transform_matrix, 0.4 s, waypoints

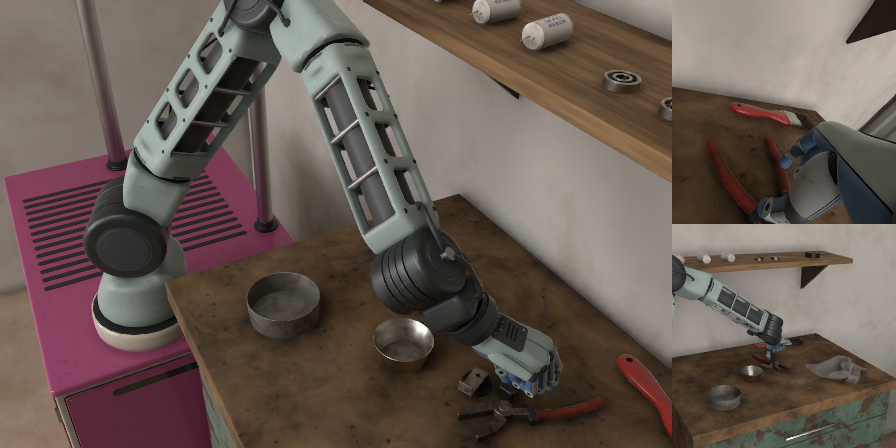R 831 285 41, 2 26 -96, 77 61 19, 23, tips 13 15 105, 13 64 105, 6 37 63, -8 34 55, -18 33 50. Camera 1228 -186 682, -72 37 -58, 46 89 0
matrix: -0.638 0.770 0.024 0.831 0.747 0.610 0.263 0.285 0.188 0.186 -0.964 0.041; gripper: 0.023; thumb: 0.013 0.015 0.105; index: 0.013 0.064 0.105; middle: 0.006 0.037 0.063; ring: -0.008 0.034 0.055; little: -0.018 0.033 0.050

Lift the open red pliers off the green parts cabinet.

matrix: -0.881 0.458 0.117 0.828 0.470 0.875 0.113 0.266 -0.051 0.155 -0.987 0.040; thumb: 0.013 0.014 0.105
